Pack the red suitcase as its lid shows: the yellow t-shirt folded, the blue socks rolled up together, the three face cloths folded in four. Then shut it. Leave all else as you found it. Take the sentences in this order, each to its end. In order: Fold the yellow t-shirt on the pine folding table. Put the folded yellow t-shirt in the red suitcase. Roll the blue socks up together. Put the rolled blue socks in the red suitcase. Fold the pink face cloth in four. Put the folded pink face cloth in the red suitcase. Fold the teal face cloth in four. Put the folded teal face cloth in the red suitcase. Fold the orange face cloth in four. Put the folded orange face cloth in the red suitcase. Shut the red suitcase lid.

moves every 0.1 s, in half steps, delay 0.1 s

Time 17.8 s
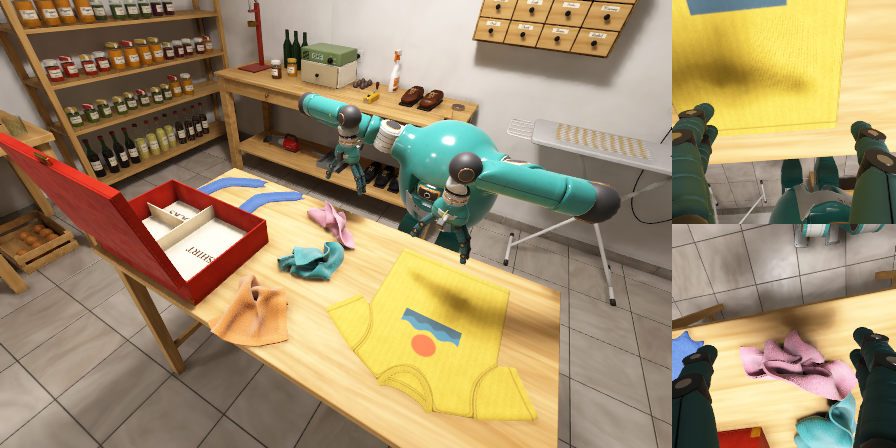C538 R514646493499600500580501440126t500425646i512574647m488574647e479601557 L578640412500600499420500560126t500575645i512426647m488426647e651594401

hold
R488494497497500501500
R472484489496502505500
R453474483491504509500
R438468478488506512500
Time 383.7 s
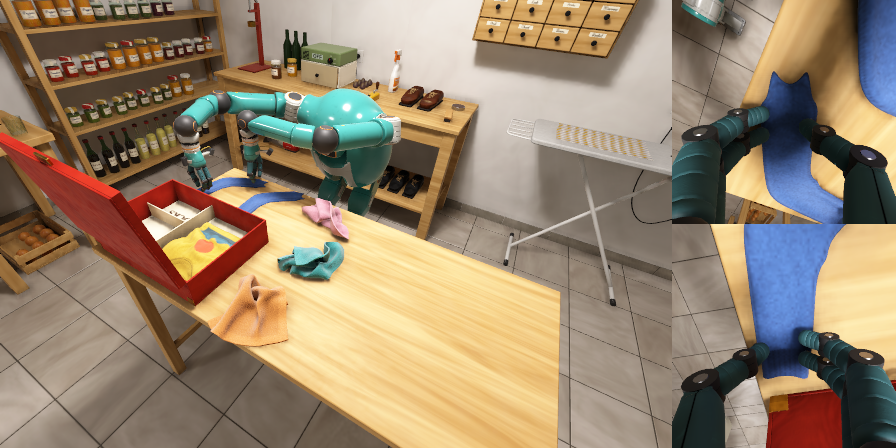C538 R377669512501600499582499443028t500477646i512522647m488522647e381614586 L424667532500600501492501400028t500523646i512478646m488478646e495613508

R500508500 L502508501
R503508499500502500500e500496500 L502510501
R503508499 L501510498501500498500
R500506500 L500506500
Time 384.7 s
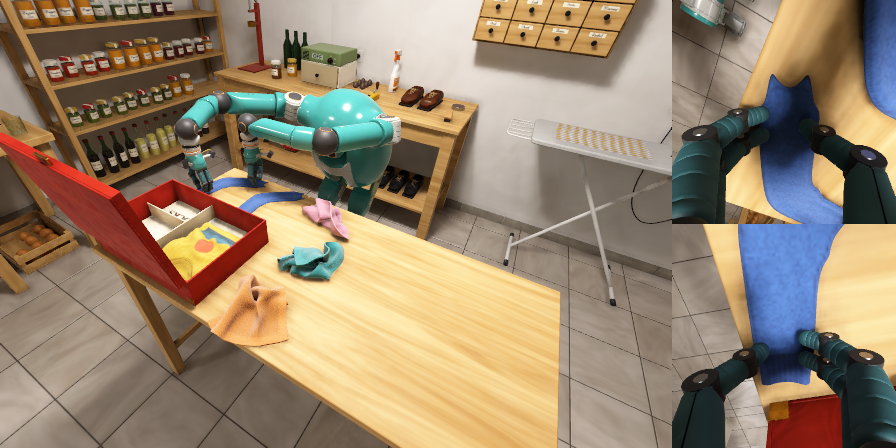C538 R377672512501600499582499443028t500477646i512522647m488522647e381614586 L425670532500600502492502400028t500523646i512478646m488478646e495615508

R500506500 L500506500
R500506500 L500506500
R500506500 L500506500
R500506500 L500506500
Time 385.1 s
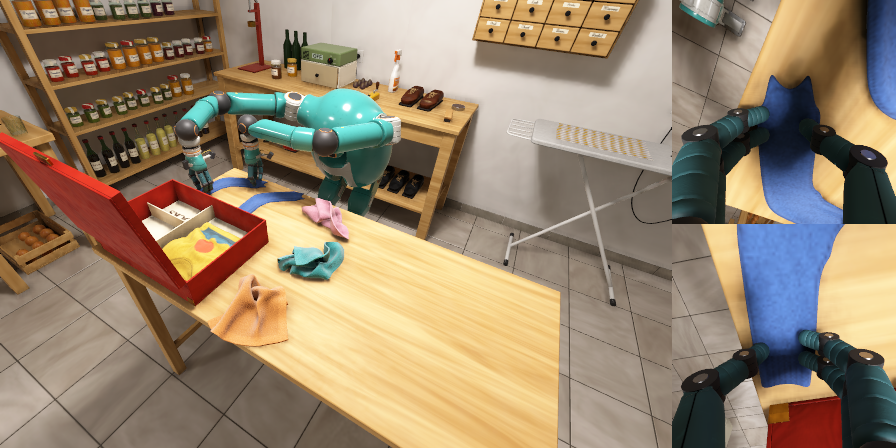C538 R377673512501600499582499443028t500477646i512522647m488522647e381614586 L425671532500600502492502400028t500523646i512478646m488478646e495615507

R500506500 L500506500
R500506500 L500506500
L500506500
hold
Ri500500499 L500506500
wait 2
Rm500501499
Rt500505500i500496500m500494500 Lt500496500i500505500m500504500
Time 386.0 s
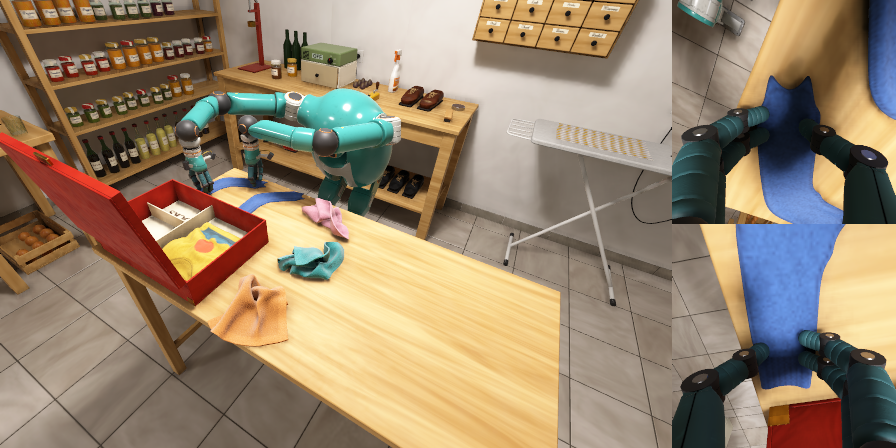C538 R377673512501600499582499443028t500477645i512522646m488522647e381615586 L425672532500600501492501400028t500523645i512478646m488478646e495616507

R500506500m500495500
R501506498500500500500t500505500i500496500m500495500 Lt500496500m500504500
Rt500505500i500496500m500495500 Lt500496500i500505500m500504500
R500506500t500504500i500496500m500495500 Lt500496500m500504500
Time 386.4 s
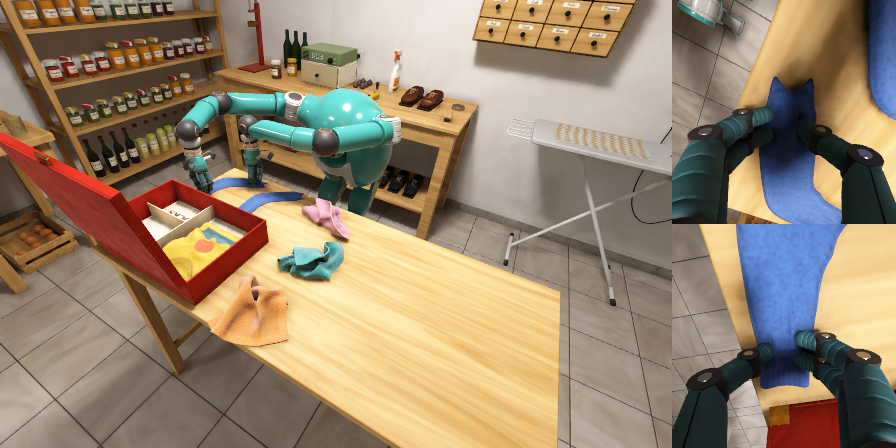C538 R377673511500600499582499443018t500482645i512518646m488517647e381615586 L425672532500600501492501400020t500519645i512482646m488482646e495616507

Rt500504500i500496500m500495500 Li500505500m500504500
Rt500504500i500496500m500495500 Lt500497500i500505500m500504500
Rt500504500i500496500m500495500 Lt500497500i500505500m500504500
Rt500504500i500496500m500495500 L500506500t500497501i500505500m500504500
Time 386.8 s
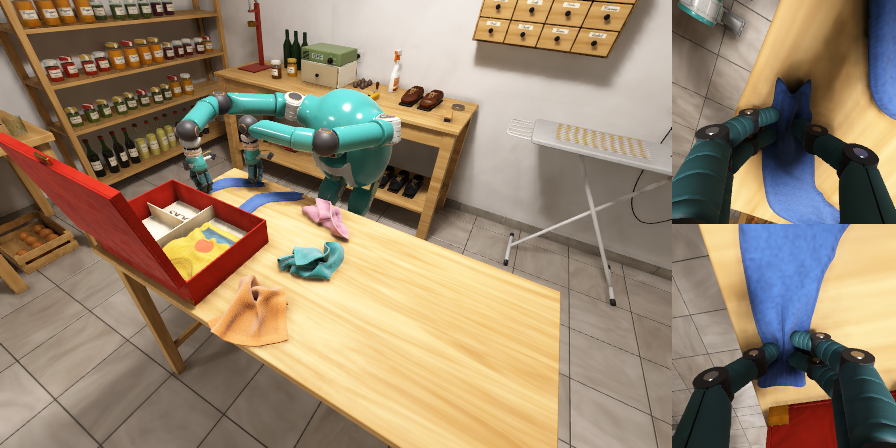C538 R377673512500600499582499443008t500487645i512513646m488511647e381615586 L425672532500600501492501400011t500515645i512488646m488487646e495616507

Rt500504500i500496500m500495500 Lt500497501i500505500m500504500
Rt500504500i500496500m500495500 Lt500496500i500505500m500504500
Rt500504500i500496500m500495500 Lt500496500i500505500m500504500
Rt500504500i500495500m500495500 Lt500496500i500505500m500504500
